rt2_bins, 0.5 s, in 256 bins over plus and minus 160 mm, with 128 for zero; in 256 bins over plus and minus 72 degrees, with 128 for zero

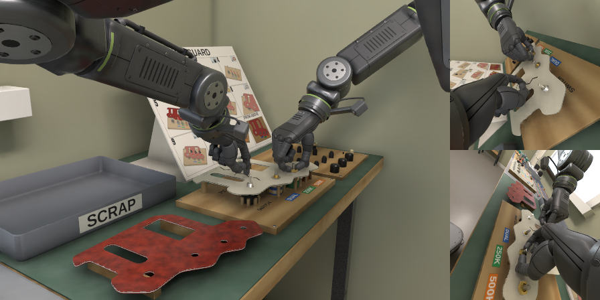R 448 -77 29, 1 6 -100, 7 100 6, 4, tips 15 27 91, 15 51 92, 5 37 62, -8 33 55, -17 33 50. L 474 58 35, 14 0 -99, -38 92 -5, 0, tips 27 -66 80, 24 -92 102, 5 -33 54, -8 -32 50, -19 -32 46. Base. Camera -68 461 273, 78 -57 -26, -59 -81 1

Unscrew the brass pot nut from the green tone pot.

0 126 128 127 128 129 224 255 129 134 126 129 124 125 128 128 124 128 128 126 128 128 126 128 128 128 128 128 128 254 128 128 128 128 128 128 128 128 128 128 128 128 128 128 128 128 128 128
